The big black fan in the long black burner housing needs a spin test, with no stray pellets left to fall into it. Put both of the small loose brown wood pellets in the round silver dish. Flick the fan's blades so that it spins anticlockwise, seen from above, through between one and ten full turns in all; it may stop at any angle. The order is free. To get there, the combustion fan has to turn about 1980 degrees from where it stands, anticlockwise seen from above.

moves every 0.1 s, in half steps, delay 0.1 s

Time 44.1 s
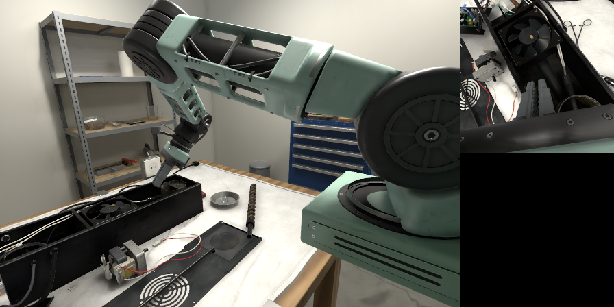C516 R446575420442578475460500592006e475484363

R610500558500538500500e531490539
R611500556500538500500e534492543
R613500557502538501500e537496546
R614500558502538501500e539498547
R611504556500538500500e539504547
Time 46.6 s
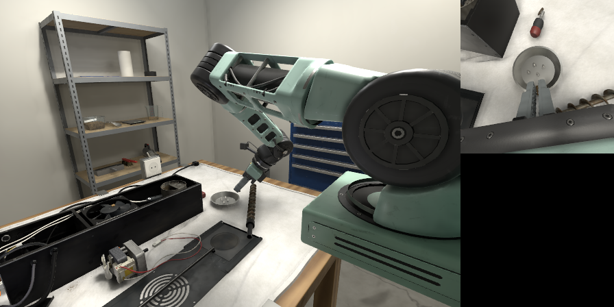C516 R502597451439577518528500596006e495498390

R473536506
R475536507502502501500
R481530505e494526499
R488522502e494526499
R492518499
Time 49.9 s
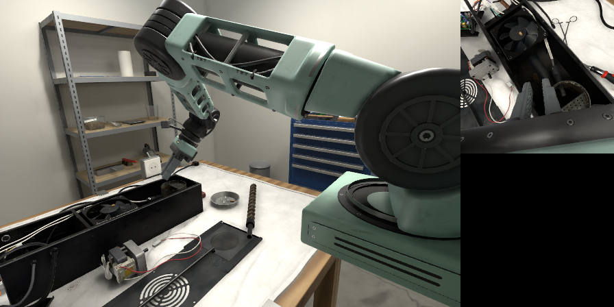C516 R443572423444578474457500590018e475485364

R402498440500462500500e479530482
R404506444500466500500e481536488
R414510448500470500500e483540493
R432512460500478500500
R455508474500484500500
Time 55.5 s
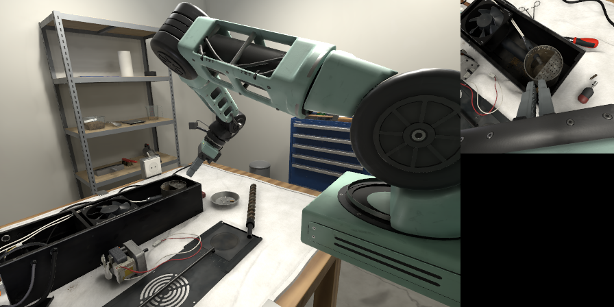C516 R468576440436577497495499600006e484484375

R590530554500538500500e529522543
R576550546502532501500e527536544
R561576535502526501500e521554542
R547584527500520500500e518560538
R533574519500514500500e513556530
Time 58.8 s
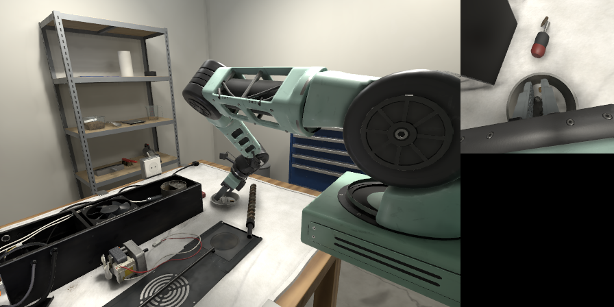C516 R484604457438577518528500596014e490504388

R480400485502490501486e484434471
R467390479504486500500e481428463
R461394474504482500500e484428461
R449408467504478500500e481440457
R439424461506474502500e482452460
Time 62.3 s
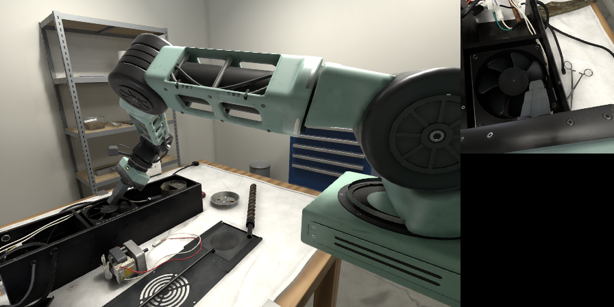C516 R400584403440575472435474571000e465498350

R392426393
R487416486
R558400553e524434519
R578410571e528442532
R551446544
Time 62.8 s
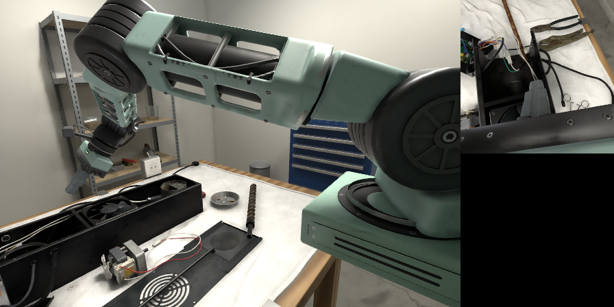C516 R396564398440575473435474571000e466486344

R518484510
hold
R504498500
hold
hold
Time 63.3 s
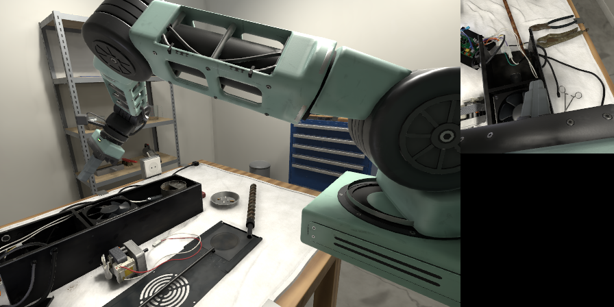C516 R398562400440575472435474571000e466484345

R501498498
hold
hold
hold
hold
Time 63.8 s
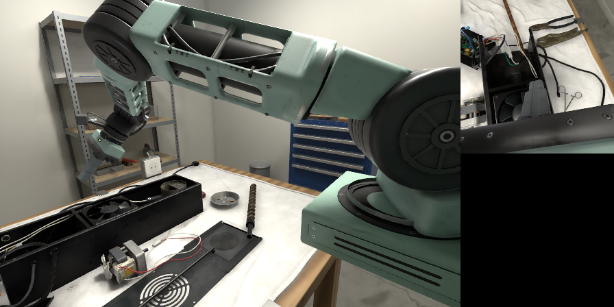C516 R398562400440575472435474571000e466484345

hold
hold
hold
hold
hold
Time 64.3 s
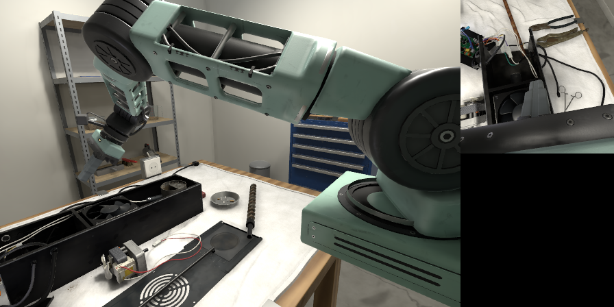C516 R398562400440575472435474571000e466484345

hold
hold
hold
R512484503500500500540
R525468508500500500540
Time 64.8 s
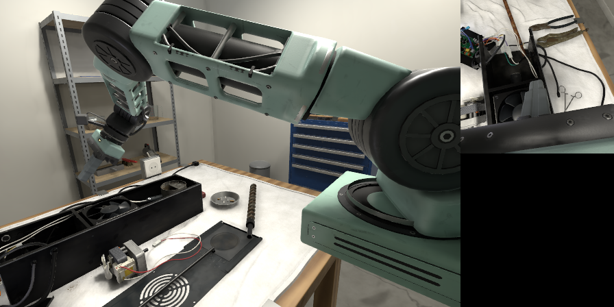C516 R398561400440575472435474571000e466484345

R537452516500500500540
R540448517500500500540
R535454515500500500540
R527466509500500500540
R514482504500500500540
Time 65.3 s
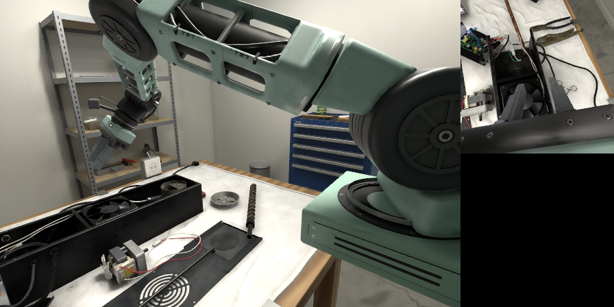C516 R406551404440575472435474571064e470476346

R506492501500500500540e499502497
R503498499500498500530
R502498496
hold
hold
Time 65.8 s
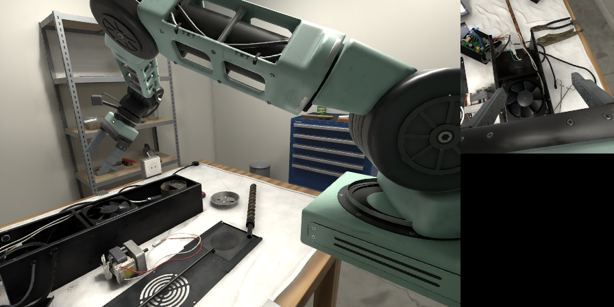C516 R407551404440575472434474571110e470476346

hold
R501498498
hold
hold
hold
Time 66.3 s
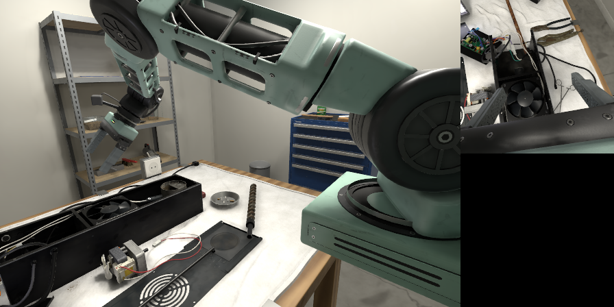C516 R407551404440575472434474571110e470476346

hold
hold
hold
hold
hold
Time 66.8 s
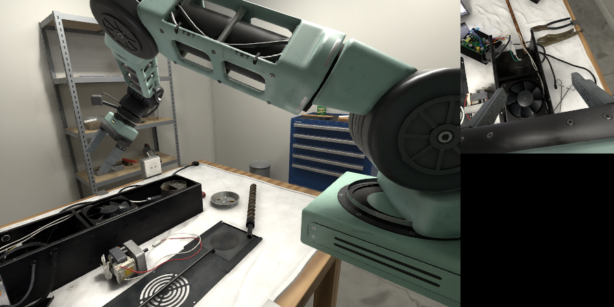C516 R407551404440575472434474571110e470476346

done
